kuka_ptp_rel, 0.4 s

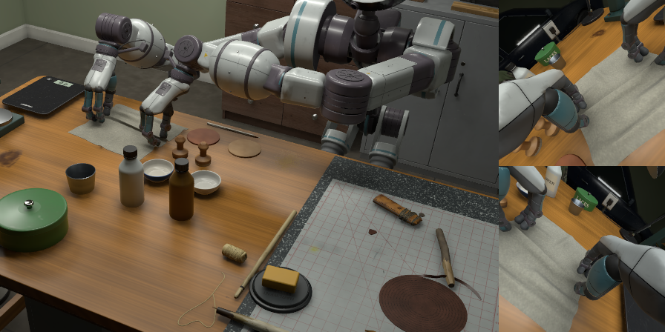R joints 27 62 39 109 70 -86 -2, 585 -645 936, 3 0 -100, 100 6 3, 22, tips 21 37 153, 30 79 154, 6 79 155. L joints 129 -15 -89 84 58 -85 83, 612 -441 935, -2 0 -100, -95 30 2, 16, tips 22 -40 153, 29 -76 154, 6 -76 154. Torso joints 314. Camera 1947 360 1840, -78 -31 -54, -40 91 6

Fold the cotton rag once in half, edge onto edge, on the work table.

R: PTP_REL {A1 0.15, A2 0.92, A3 -0.85, A4 -0.38, A5 0.25, A6 -0.50, A7 0.41}
R: GRIP(22.1)
L: PTP_REL {A1 0.09, A2 -0.12, A3 -0.13, A4 -0.19, A5 0.11, A6 0.13, A7 0.02}
L: GRIP(17.1)
L: SET_index({index_x 1.3, index_y -1.4, index_z 0.1})
